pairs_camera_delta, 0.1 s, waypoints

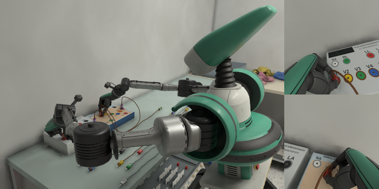R -230 102 1334, -29 96 8, -70 -26 67, 3, tips 16 34 124, 16 59 126, 6 45 63, -10 43 56, -22 41 51. L -356 181 1055, 12 75 65, 91 18 -38, 3, tips 17 -35 124, 16 -60 126, 7 -45 63, -10 -43 56, -22 -42 51. Base. Camera 1419, 2 -94 -34

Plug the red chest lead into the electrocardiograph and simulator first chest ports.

R: position x=-1 y=+3 z=+1 rotation rx=-0.2 ry=+0.1 rz=+0.0 grip=+1 thumb thumb_x=+0 thumb_y=+0 thumb_z=+0 index index_x=+0 index_y=+2 index_z=+0 middle middle_x=+0 middle_y=+0 middle_z=+0 ring ring_x=+0 ring_y=+0 ring_z=+1 little little_x=+1 little_y=+0 little_z=+0 | L: position x=+0 y=+2 z=+1 rotation rx=-0.1 ry=+0.0 rz=+0.1 grip=+1 thumb thumb_x=+0 thumb_y=+2 thumb_z=+0 index index_x=+0 index_y=-1 index_z=+0 middle middle_x=+0 middle_y=+1 middle_z=+1 ring ring_x=+0 ring_y=+0 ring_z=+0 little little_x=+1 little_y=+1 little_z=+1 | base forward=+0 left=+0 turn_left=+0.0
